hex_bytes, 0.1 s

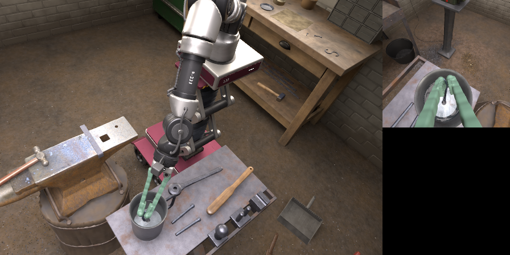R -21 736 293, -25 77 -58, -97 -18 18, 2. Camera 1231, 11 76 64, 99 -15 0

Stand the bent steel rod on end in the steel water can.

800800800800800800FFF
